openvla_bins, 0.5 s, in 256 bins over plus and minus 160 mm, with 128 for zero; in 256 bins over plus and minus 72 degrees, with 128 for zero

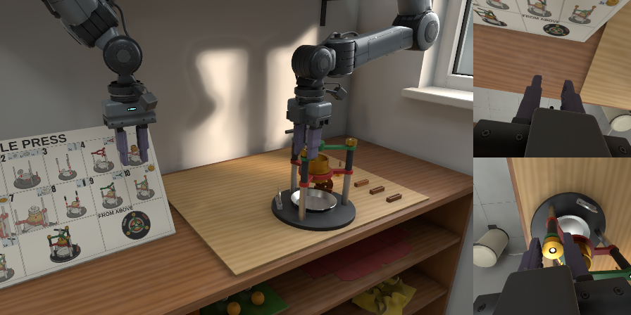R 166 -16 865, 1 93 36, -60 -28 75, 32. L -216 -1 758, 0 94 35, 86 -18 48, 30. Base. Camera 505, -1 -93 -36

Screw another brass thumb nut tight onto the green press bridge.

128 128 128 128 128 128 0 128 128 128 128 128 128 82 128 128 128
